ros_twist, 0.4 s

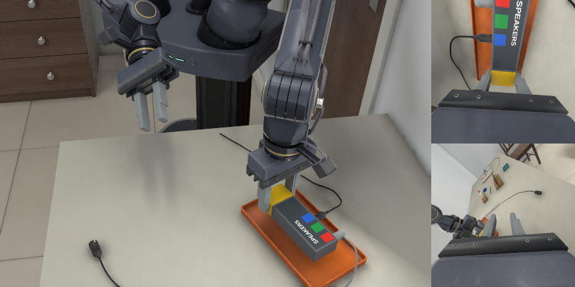R 533 258 162, 69 62 -38, 34 -73 -59, 30. L 492 490 51, -1 -1 -100, 89 -45 0, 47. Camera 1062 703 700, -65 -39 -66, -52 86 0

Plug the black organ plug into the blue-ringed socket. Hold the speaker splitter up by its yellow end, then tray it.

right_twist: {linear: {x: 0.000, y: 0.000, z: 0.000}, angular: {x: 0.00, y: 0.00, z: 0.00}}
right_gripper: {position: 0.030}
left_twist: {linear: {x: 0.001, y: 0.001, z: -0.056}, angular: {x: 0.00, y: 0.00, z: 0.00}}
left_gripper: {position: 0.037}
